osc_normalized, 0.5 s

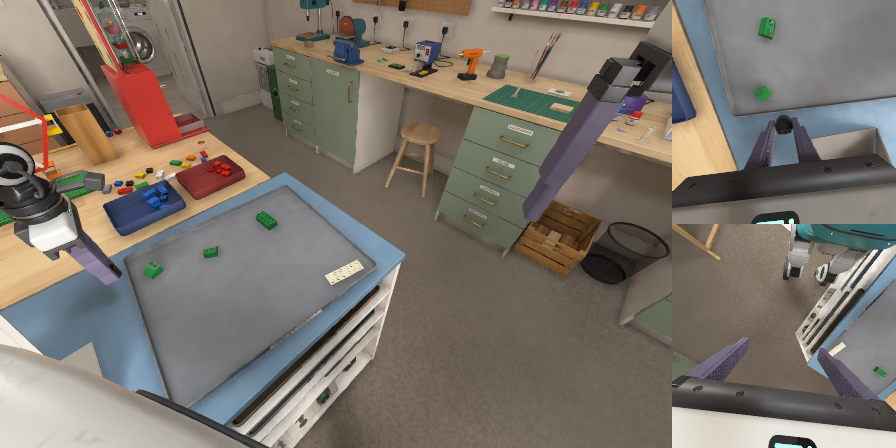R 410 -163 1188, 0 0 -100, 0 100 0, 128. L 287 580 910, 0 0 -100, -49 -87 0, 30. Base. Head 20 45. Camera 147 28 1369, 66 24 -71, 34 -94 0

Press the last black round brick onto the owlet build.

[0.000, 0.000, 0.000, 0.000, 0.000, 0.000, -1.00, -0.634, 0.411, 0.094, 0.001, 0.005, 0.024, 1.00, 0.000, 0.000, 0.000, 0.000, 0.000]
